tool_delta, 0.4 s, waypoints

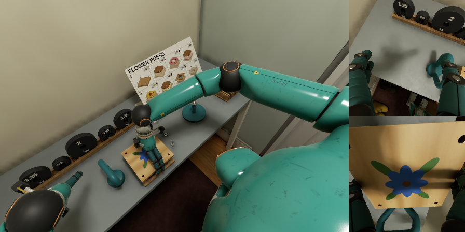R -156 620 293, -12 99 -12, 67 -1 -74, 126, tips 0 -89 136, 12 87 137, -12 86 138. L -367 482 105, -51 82 27, 48 1 88, 126, tips 0 75 145, 12 -74 147, -12 -74 147. Base. Camera 1483, -5 78 63, 100 7 0

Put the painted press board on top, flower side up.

R503500518500500500499t500521510i500482508m500482508 L500500500 B500500500
